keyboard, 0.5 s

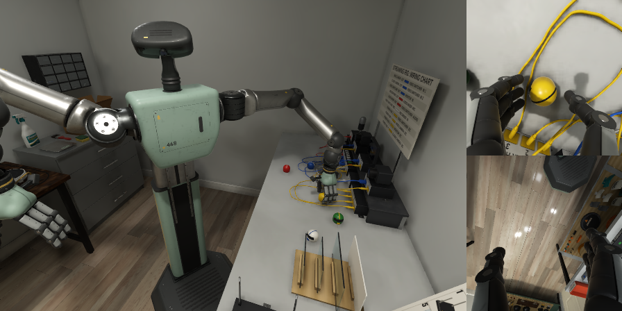R -503 417 384, 0 100 0, 99 0 12, 126, tips 0 -75 145, 23 74 147, 0 74 147, -23 74 147. L 456 730 932, -1 100 1, -18 -1 98, 66, tips 0 43 145, 23 -41 147, 0 -41 146, -23 -40 147. Base. Camera 764, -1 46 89, 100 2 0

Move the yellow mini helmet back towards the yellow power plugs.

L> a6 r104 w1
